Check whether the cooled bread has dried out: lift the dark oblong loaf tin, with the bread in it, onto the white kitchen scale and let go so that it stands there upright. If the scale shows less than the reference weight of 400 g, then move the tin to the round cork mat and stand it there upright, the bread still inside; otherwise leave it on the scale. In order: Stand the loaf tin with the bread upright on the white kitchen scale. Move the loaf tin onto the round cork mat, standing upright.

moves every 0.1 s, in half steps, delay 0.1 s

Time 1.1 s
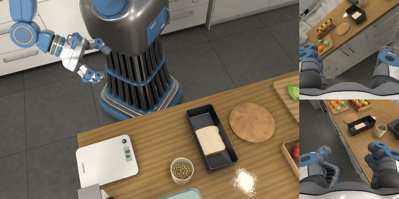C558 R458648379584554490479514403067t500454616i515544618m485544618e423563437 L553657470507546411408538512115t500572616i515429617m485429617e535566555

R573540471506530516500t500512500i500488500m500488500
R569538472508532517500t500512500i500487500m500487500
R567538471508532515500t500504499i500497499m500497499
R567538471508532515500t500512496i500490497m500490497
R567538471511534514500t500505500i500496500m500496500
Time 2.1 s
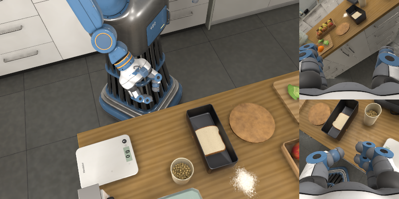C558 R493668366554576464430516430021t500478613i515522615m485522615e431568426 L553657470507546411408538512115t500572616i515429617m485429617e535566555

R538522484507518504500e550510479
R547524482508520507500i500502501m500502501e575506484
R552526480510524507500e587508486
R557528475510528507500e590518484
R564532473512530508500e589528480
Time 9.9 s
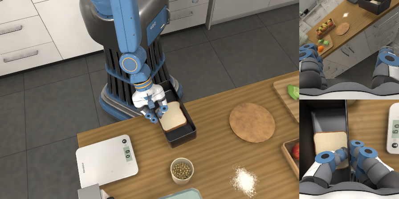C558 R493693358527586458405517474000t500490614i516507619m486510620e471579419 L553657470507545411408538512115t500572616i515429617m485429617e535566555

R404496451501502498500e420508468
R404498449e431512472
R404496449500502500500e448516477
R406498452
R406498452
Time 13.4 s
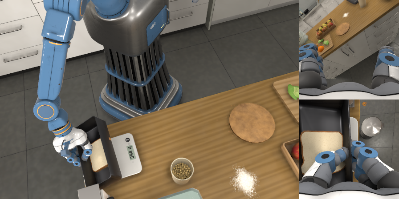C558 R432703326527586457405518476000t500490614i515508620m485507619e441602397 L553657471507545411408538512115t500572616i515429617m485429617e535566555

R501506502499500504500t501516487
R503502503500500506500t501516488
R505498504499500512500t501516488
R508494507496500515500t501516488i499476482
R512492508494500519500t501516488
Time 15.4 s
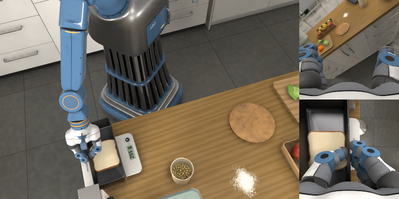C558 R437702328503587450404489475000t500487615i515509618m485510619e450594401 L553657470507545411408538512115t500572616i515429617m485429617e535566555

R500500500t500493500i500509499m500510500
Rt500486500i500514500m500514500
Rt500487501i500514501m500512500
hold
Rm500505500
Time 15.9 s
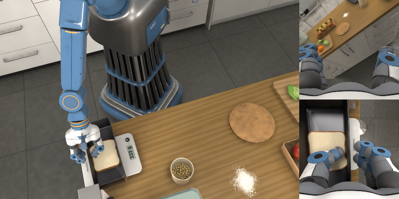C558 R437702328503587450404489475022t500476615i515521617m485521617e450594401 L553657470507545411408538512115t500572616i515429617m485429617e535566555

hold
R499496502
R499486504
R498474508
R497460512501500498500
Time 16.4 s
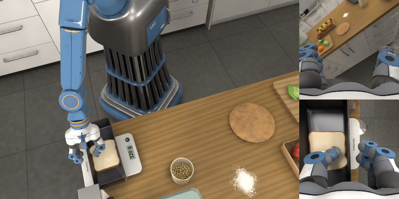C558 R437700328503587450404489475031t500472616i515526617m485526617e450593402 L553657470507546411408538512115t500572616i515429617m485429617e535566555

R497446516500498494500
R499438525504494487500
R501440532507492481500
R506454535508492479500
R509468532505492483500
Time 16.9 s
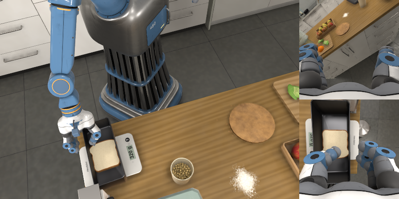C558 R437686334513587453404498472032t500472616i515526618m485526617e448583409 L553657471507545411408538512115t500572616i515429617m485429617e535566555

R511480526503494490500
R511488518
R508494509501500498500
hold
hold
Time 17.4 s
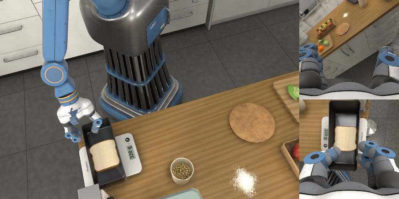C558 R440681340522587456406507468032t500472616i515526618m485526617e445577414 L553657471507545411408538512115t500572616i515429617m485429617e535566555

hold
hold
R493506494
R486514483
R483528472
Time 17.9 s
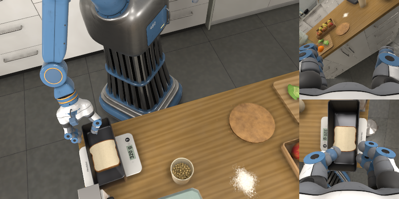C558 R439682339522587456405508468032t500472616i515526618m485526617e445578413 L553657471507545411408538512115t500572616i515429617m485429617e535566555

R485540466500498500500
R492558464499498502500
R497568466
R501564473
R501554482
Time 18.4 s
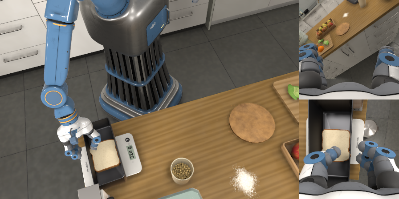C558 R437696330522587456406507467032t500472616i515526618m485526617e445591403 L553657470507546411408538512115t500572616i515429617m485429617e535566555

R501540490
R502526494e505524489
R502512499
hold
R500498500
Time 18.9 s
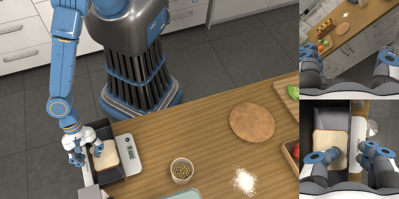C558 R437705328522587456406507467032t500472616i515526618m485526617e446600399 L553657470507546411408538512115t500572616i515429617m485429617e535566555

hold
Rt500503500i500497500m500497500
Rt500505500i500495500m500495500
Rt500505500i500495500m500495500
Rt500505500i500494500m500495500
Rt500505500i500494500m500495500
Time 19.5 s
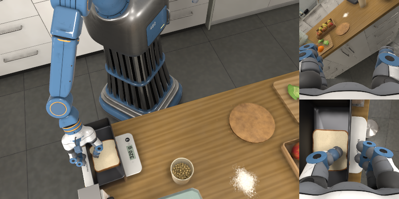C558 R437704327522587456406507467022t500477616i515522618m485522618e446599399 L553657471507545411408538512115t500572616i515429617m485429617e535566555

Rt500505500i500494500m500495500
Rt500505500i500494500m500494500
Rt500505500i500494500m500494500
Rt500505500i500492502m500493502
Rt500505500i500492502m500493502
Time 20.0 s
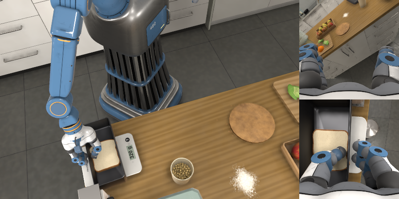C558 R437704327522587456406507467010t500483616i515515619m485515618e446599399 L553657471507545411408538512115t500572616i515429617m485429617e535566555

Rt500505500i500492500m500492500
Rt500506500i500493498
Ri500496498
Rt500509494i500492496m500491496
R500498500t500516486i500484491m500483490
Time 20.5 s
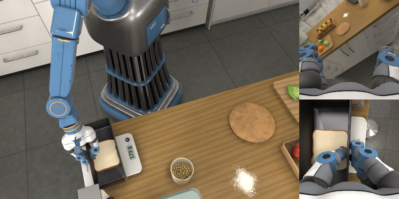C558 R437704327521587456406507467000t500488617i516508620m485510620e446599399 L553657471507545411408538512115t500572616i515429617m485429617e535566555

R500488500t500522479i500479486m500478484
R500474500i500481487
R503458503t500523480i500481487m500478485
R508448509t500522481
R510456509
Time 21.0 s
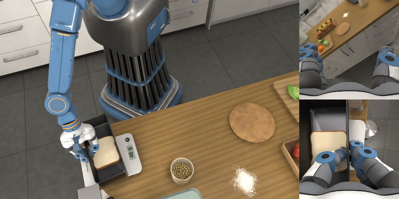C558 R438697328521587456406506467000t500489615i516506619m485509620e447594402 L553657470507546411408538512115t500572616i515429617m485429617e535566555

R510472507
R507486504
hold
hold
R510496507501500498500
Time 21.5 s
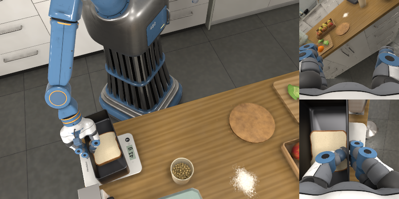C558 R440693329521587456406506468000t500489615i516506619m485509620e448591404 L553657470507546411408538512115t500572616i515429617m485429617e535566555

R523496515
R541498524
R553498534
R571496543
R583498551502502501500
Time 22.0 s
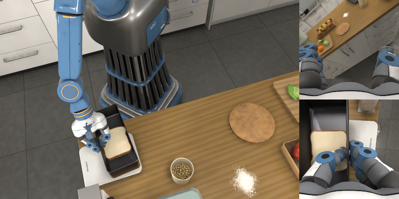C558 R452693336521587456406507468000t500489615i516506619m485509620e450585408 L553657470507546411408538512115t500572616i515429617m485429617e535566555

R593498554e526474524
R594498556501502498500e535478525
R594498556502502499500i499482488m499477485
R597498553502502501500
R599500547
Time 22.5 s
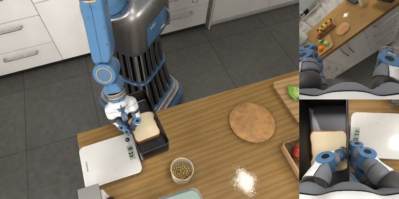C558 R475693349520588456405506469000t500489616i516506619m485508620e458580413 L553657470507546411408538512115t500572616i515429617m485429617e535566555

R602500542500502500500
R604498536
R605496533502504499500
R604498528
R606498522
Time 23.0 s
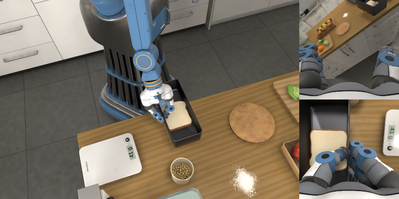C558 R506693361518588457404506472000t500488616i515507619m485507619e482581424 L553657470507546411408538512115t500572616i515429617m485429617e535566555

R610498517500502500500
R609496513
R608496506501502498500e539530503
R608498502501502498500e538536499
R610498503
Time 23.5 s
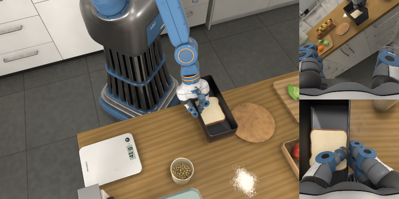C558 R533693363517588456404505473000t500488616i515507619m485507619e490586426 L553657470507545411408538512115t500572616i515429617m485429617e535566555

R606496500501502498500
R607496498
R604502499499502498500
R594518500
R577534499
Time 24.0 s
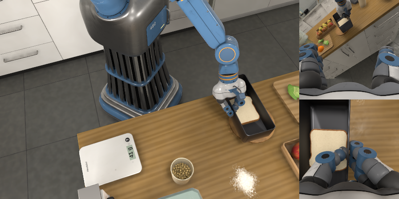C558 R563694363516589456403505475000t500488616i515507619m485507619e501600424 L553657470507546411408538512115t500572616i515429617m485429617e535566555

R549544497
R521544498t500523479i500482488m500480486
R504534499 L498498501
R502520501
R500508500
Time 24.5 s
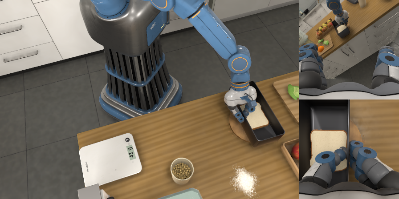C558 R572706363516588456403505475000t500489616i516507619m485508620e507617424 L554657470507546411408538512115t500572616i515429617m485429617e535566555

hold
hold
hold
R500500500500500500500t500518486i500487492m500483490
Rt500507496i500495498m500494497
Rt500499500i500501500m500500499
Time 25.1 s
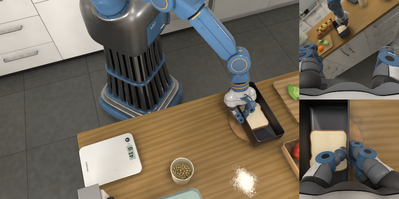C558 R572707363516588456403505475000t500489616i516507619m485508620e508618424 L553657471507545411408538512115t500572616i515429617m485429617e535566555

Ri500502497m500502497
Rt500499499i500503497m500503498
Rt500499499i500506499m500503497
Rt500495499i500508499m500510499
Rt500488499i500514500m500517499
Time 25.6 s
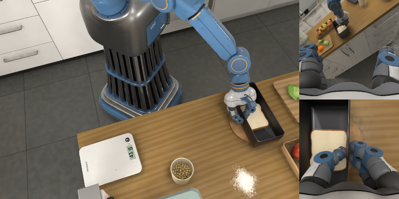C558 R572707363516588456403505475002t500486616i516510617m485510618e508618423 L553657471507546411408538512115t500572616i515429617m485429617e535566555

Rt500486500i500514500
Rt500490500m500510500
hold
hold
hold
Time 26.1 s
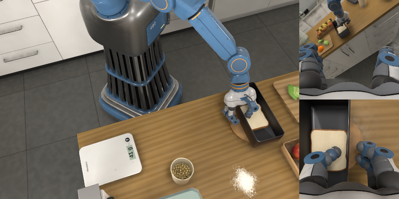C558 R572707363516588456403505475029t500472615i516524617m485525617e508618423 L553657471507545411408538512115t500572616i515429617m485429617e535566555

R499490504
R498480508i500501500
R497464512
R495452517t500501500
R493438525
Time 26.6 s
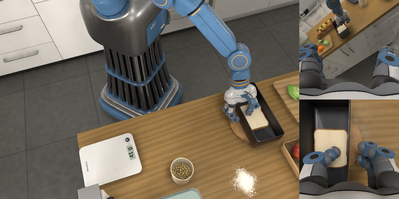C558 R571701365516588456403506475032t500472615i516526617m485526617e507611425 L553657471507545411408538512115t500572616i515429617m485429617e535566555

R491430533
R489426536498500499500
R490430541499500498500
R491440537499502498500
R491454531
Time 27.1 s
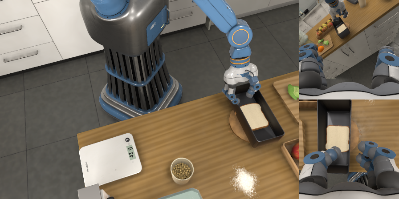C558 R569684373518588455403507475031t500473615i516526617m485526617e502596430 L553657471507545411408538512115t500572616i515429617m485429617e535566555

R493468523500500500500
R496478515
hold
R499498502
hold
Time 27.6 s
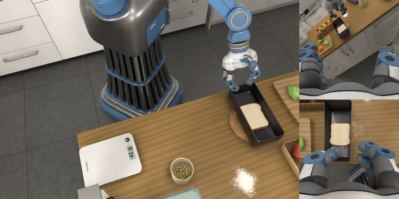C558 R568676379518587454403507475031t500473615i516526617m485526617e499588434 L553657471507545411408538512115t500572616i515429617m485429617e535566555

hold
hold
hold
R500498500
hold
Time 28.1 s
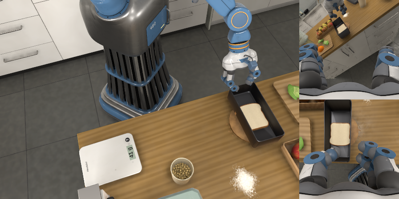C558 R568676379518587455403507475031t500473615i516526617m485526617e499588434 L553657471507545411408538512115t500572616i515429617m485429617e535566555

hold
hold
hold
hold
hold
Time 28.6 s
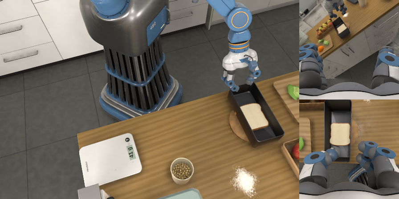C558 R568676379518587455403507475031t500473615i516526617m485526617e499588434 L553657471507545411408538512115t500572616i515429617m485429617e535566555

done
